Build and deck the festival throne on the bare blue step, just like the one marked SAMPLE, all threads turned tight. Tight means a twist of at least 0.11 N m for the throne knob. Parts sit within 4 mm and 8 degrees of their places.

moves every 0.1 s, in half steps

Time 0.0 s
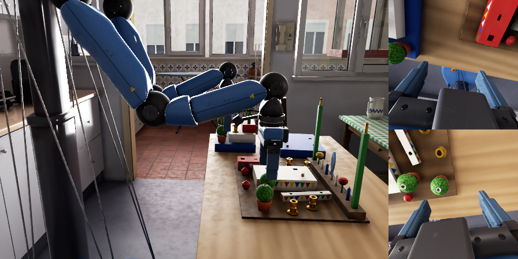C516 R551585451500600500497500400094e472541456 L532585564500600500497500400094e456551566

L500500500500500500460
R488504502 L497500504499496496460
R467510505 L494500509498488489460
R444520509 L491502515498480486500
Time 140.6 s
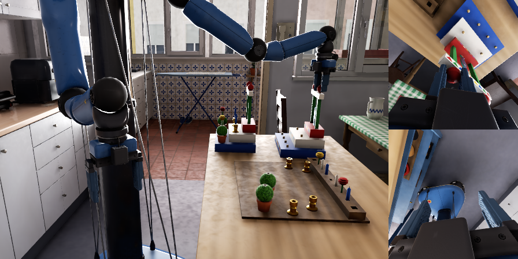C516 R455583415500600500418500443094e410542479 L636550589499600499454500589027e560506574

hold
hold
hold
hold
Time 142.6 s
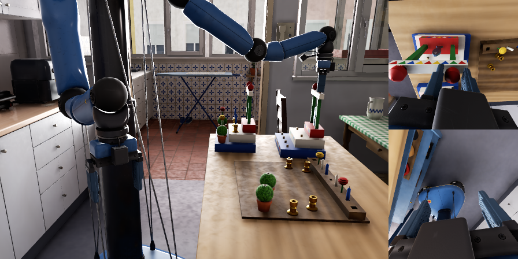C516 R455583415500600500418500443094e410542479 L636550589499600499479498402036e559506574

L500500500500392500500
L500498500500394500500
L500500502502394502500
L500500502502394502500
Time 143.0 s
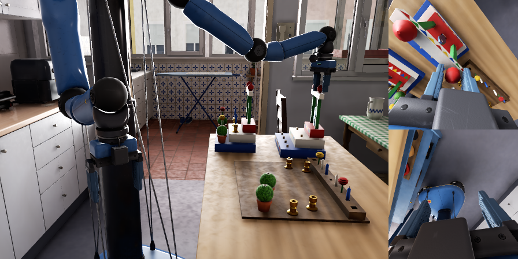C516 R455583415500600500418500443094e410542479 L636550589499600499558499418036e559506574

L500498500500394502500
L500498498500392502500
L500498500502392500500
L498500500502394500500
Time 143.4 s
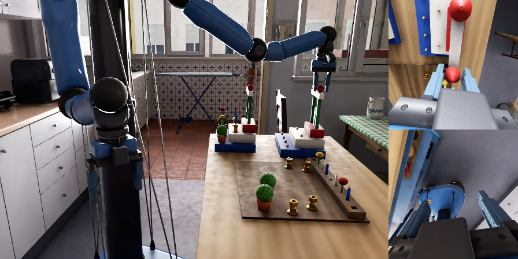C516 R455583415500600500418500443094e410542479 L636550589499600499597500477036e560506574

L498500500500394502500
L500498500500394502500
L500498502502394502500
L500500500502394500500
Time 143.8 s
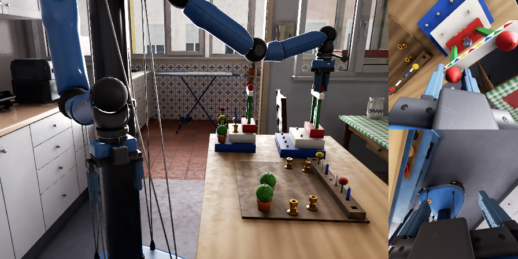C516 R455583415500600500418500443094e410542479 L636550589499600499577502563036e560506574

L500500500500392500500
L500498500500392502500
L500498500502402502500
L500500500502440500500
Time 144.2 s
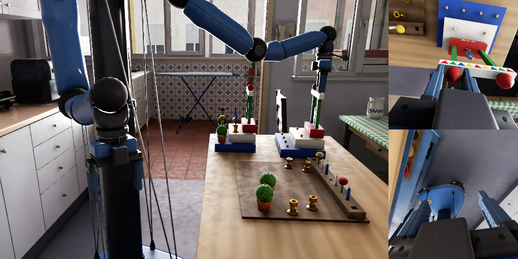C516 R455583415500600500418500443094e410542479 L636550589499600499513502599036e560505574

L500500500500480500500
hold
L498498500500500500464
hold
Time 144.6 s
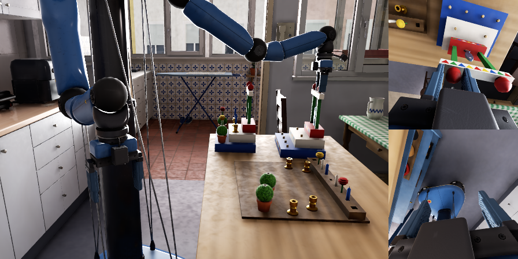C516 R455583415500600500418500443094e410542479 L636550589499600498509502600036e560506574

L500500500
hold
hold
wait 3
L500500500500546500500
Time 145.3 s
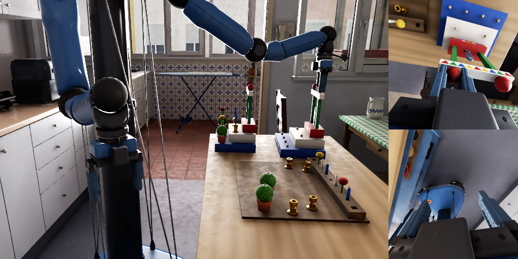C516 R455583415500600500418500443094e410542479 L636550589499600498509502600027e560506574

L500500500498592498500
L500500500498606498500
L500500500498606498500
L500500500498606498500
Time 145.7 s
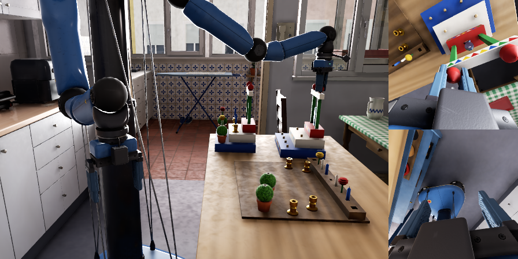C516 R455583415500600500418500443094e410542479 L636550589499600499575502566027e560506574

L500500500498606498500
L500500500498606498500
L500500500498606498500
L500500500498608498500
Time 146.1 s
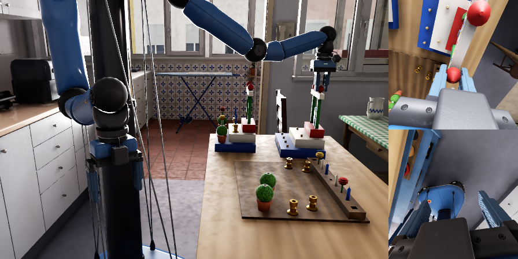C516 R455583415500600500418500443094e410542479 L636550589499600498600501490027e560506574

L500500500498608498500
L500500500498606498500
L500500500498606498500
L500500500498606498500
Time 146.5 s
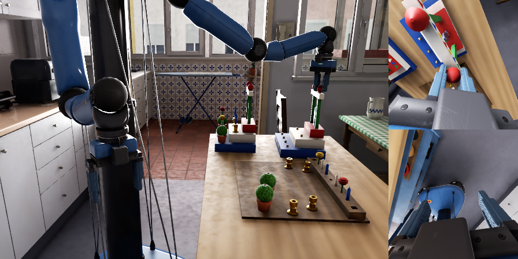C516 R455583415500600500418500443094e410542479 L636550589499600499560500420027e560505574

L500500498498606498500
L500500498498608498500
L500500500498608498500
L500500500496606497500
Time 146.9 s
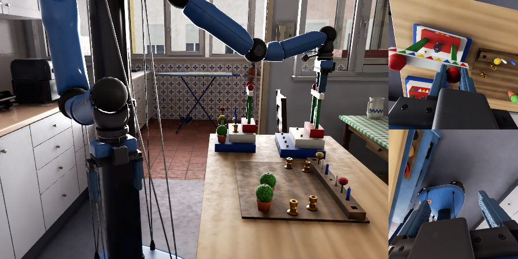C516 R455583415500600500418500443094e410542479 L636550589499600499482499402026e559506574

L500500500496606499500
L498500500498608500500
L498500500498608500500
L500500500498606500500
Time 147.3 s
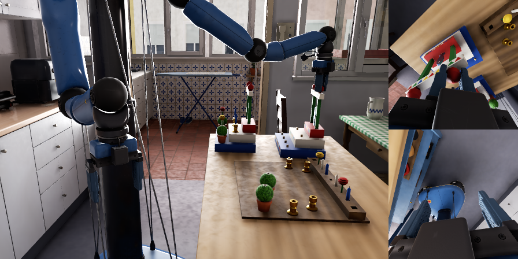C516 R455583415500600500418500443094e410542479 L636550589500600499422499438026e559506574

L500500500498606500500
L498500500498606498500
L498500500498606498500
L500500500498608498500
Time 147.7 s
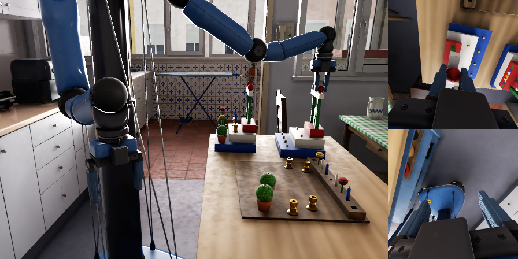C516 R455583415500600500418500443094e410542479 L636550589499600498403500525026e559506574

L500500500498608498500
L500500498498606498500
L500500498498598498510
L502500500498562498500
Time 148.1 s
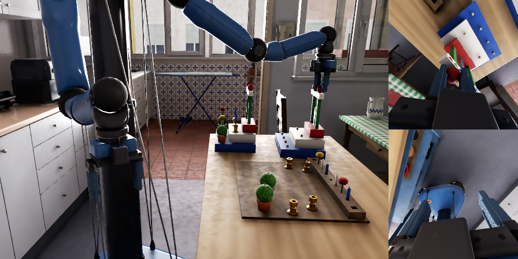C516 R455583415500600500418500443094e410542479 L636550589499600499450500587026e559506574

hold
L500500500
hold
L500500500500500500500
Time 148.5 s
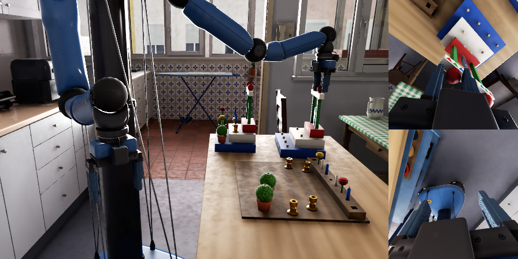C516 R455583415500600500418500443094e410542479 L636550589499600498458501591036e559506574

hold
hold
hold
L498498500500454500500
L498498500500408502500
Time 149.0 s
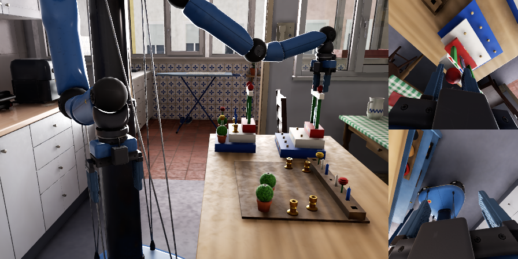C516 R455583415500600500418500443094e410542479 L636550589499600498438501578036e559506574

L500500500500394502500
L500500500502394502500
L500500500502394502500
L500498500502394500500
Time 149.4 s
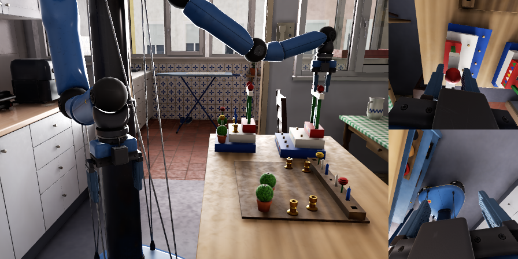C516 R455583415500600500418500443094e410542479 L636550589499600498402499518036e560506574

L500498500502392500500
L498500500500394502500
L500500500500394502500
L500500502500392502500
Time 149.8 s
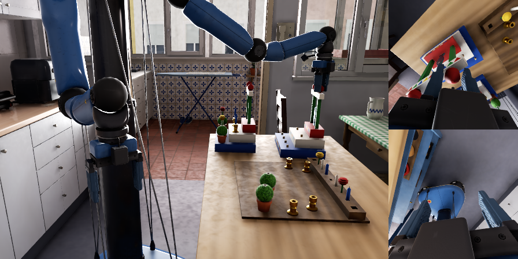C516 R455583415500600500418500443094e410542479 L636550589499600498426498432036e559506574

L500498500500394502500
L500498500502394502500
L500500500502394502500
L498500500500394500500
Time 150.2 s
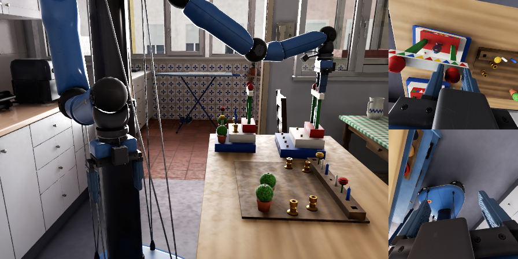C516 R455583415500600500418500443094e410542479 L636550589499600498499498400036e560506574

L498500500500392500500
L500500502502392502500
L500498502502394502500
L500498500500394502500
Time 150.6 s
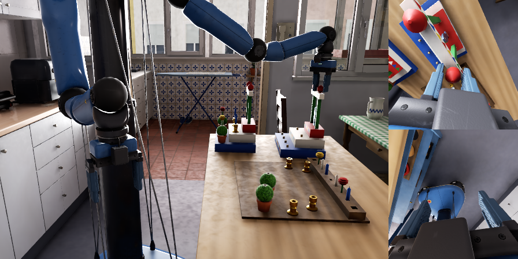C516 R455583415500600500418500443094e410542479 L636550589499600499573500432036e559506574

L500500498500392502500
L500500500500394500500
L500500500502394500500
L498498500502394502500
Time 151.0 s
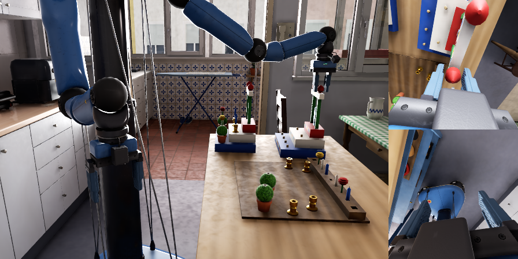C516 R455583415500600500418500443094e410542479 L636550589499600499600501507036e559506574

L500498500500394502500
L500500500500394500500
L500500502502394502500
L500500500502392502500
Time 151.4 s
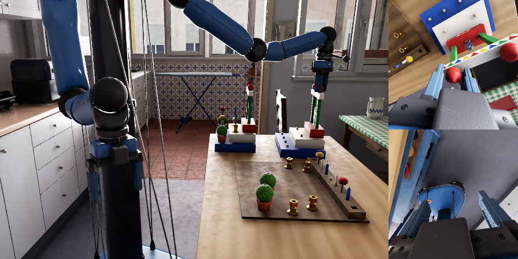C516 R455583415500600500418500443094e410542479 L636550589499600499563502578036e560506574

L500498500500392500500
L498498500500402500500
L498500500500440502500
L500500500500478500500
